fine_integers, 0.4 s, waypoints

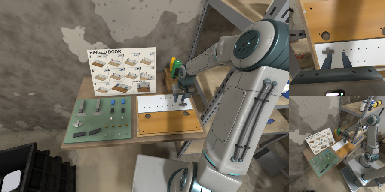R 510 32 63, 0 0 -100, -23 97 0, 32. Base. Camera -1 162 687, 63 10 -77, 16 -99 0
51028,3169,6343,3636,-31156,64,3182,0,0,0

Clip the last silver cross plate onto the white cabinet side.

45527,17499,6813,3631,-31131,63,3182,1,0,2
